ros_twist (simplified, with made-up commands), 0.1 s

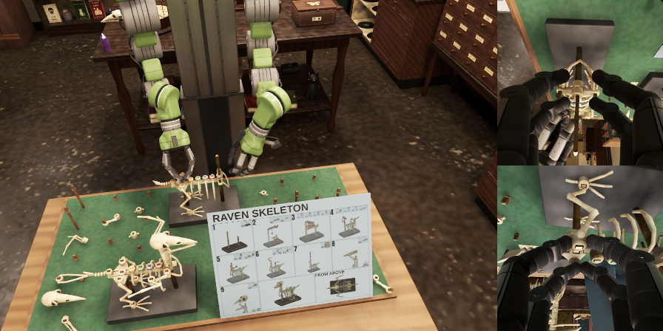R 460 -121 168, 47 8 -88, -16 99 0, 13, tips 18 -15 146, 18 14 146, -18 6 148, -18 -6 148. L 477 53 192, 0 -46 -89, 100 1 -1, 24, tips 18 20 147, 18 -20 146, -18 -19 146, -18 19 146. Base. Camera 1310 14 979, -73 7 -69, 13 99 -4

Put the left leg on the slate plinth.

right_twist: {linear: {x: 0.000, y: 0.000, z: 0.000}, angular: {x: 0.00, y: 0.00, z: 0.00}}
right_gripper: {position: 0.015}
right_thumb: {thumb_x: -0.001, thumb_y: -0.019, thumb_z: 0.003}
right_index: {index_x: 0.000, index_y: 0.011, index_z: 0.003}
right_middle: {middle_x: 0.000, middle_y: 0.000, middle_z: 0.000}
right_ring: {ring_x: 0.000, ring_y: 0.000, ring_z: 0.000}
left_twist: {linear: {x: 0.000, y: 0.000, z: 0.000}, angular: {x: 0.00, y: 0.00, z: 0.00}}
left_gripper: {position: 0.024}
left_thumb: {thumb_x: 0.000, thumb_y: 0.000, thumb_z: 0.000}
left_index: {index_x: 0.000, index_y: 0.000, index_z: 0.000}
left_middle: {middle_x: 0.000, middle_y: 0.000, middle_z: 0.000}
left_ring: {ring_x: 0.000, ring_y: 0.000, ring_z: 0.000}
cmd_vel: {linear: {x: 0.000, y: 0.000}, angular: {z: 0.00}}
